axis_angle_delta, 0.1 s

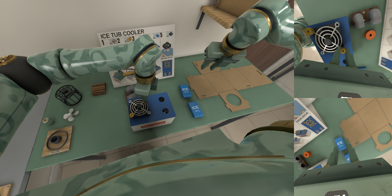R 405 -381 214, 31 -12 -94, -39 -92 -1, 30. L 372 -78 148, -1 0 -100, 87 -49 -1, 16. Base. Camera 147 -19 519, 50 -15 -85, -28 -96 0

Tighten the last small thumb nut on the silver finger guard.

right position: 0.0 0.0 0.0
left position: 0.1 0.1 -0.4; rotation: 0.00 -0.01 -1.00 30.6; gripper: 0.0
base: 0.0 0.0 0.0
